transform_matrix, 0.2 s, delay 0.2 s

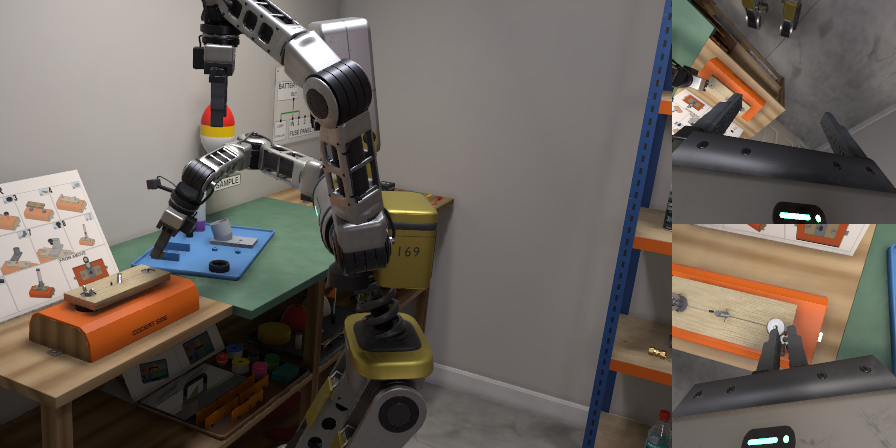R 459 -190 144, 44 -7 -89, -14 -99 0, 12. L 308 147 514, 0 0 -100, 0 100 0, 110. Base. Camera 241 1430 696, -11 -95 -28, -99 10 7
right matrix: 0.885 -0.139 0.445 0.459 -0.122 -0.990 -0.066 -0.190 0.450 0.005 -0.893 0.144; gripper: 0.012
left matrix: -1.000 0.000 0.000 0.308 0.000 1.000 -0.002 0.147 0.000 -0.002 -1.000 0.514; gripper: 0.110
base: 0.000 0.000 0.000

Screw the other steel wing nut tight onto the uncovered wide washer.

right matrix: 0.889 -0.066 0.453 0.459 -0.059 -0.998 -0.031 -0.176 0.454 0.001 -0.891 0.137; gripper: 0.000
left matrix: -1.000 0.000 -0.001 0.308 0.000 1.000 -0.003 0.147 0.001 -0.003 -1.000 0.514
